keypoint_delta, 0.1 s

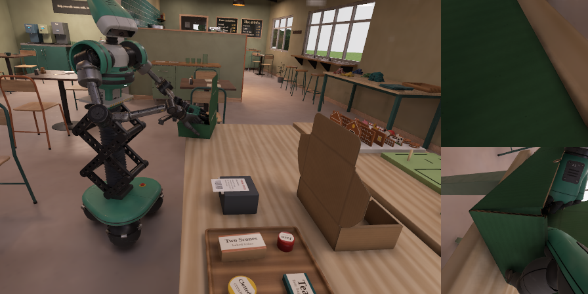R -97 486 1317, 67 73 -14, 12 9 99, 4, tips 16 42 123, 21 62 124, 4 61 125, -13 60 121, -27 61 109. L -55 476 1539, 84 41 35, -37 -2 93, 0, tips 13 -35 124, 18 -48 125, 4 -48 124, -10 -43 56, -22 -42 51. Base. Camera 1315, 2 39 92, 100 -5 0

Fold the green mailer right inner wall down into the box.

R497522506509488493508490484t503527487i499488496m501494498r501496499l500498500 L501508501503494498503494498t500501500i499499500m499498500r500500500l500500500 B500500500
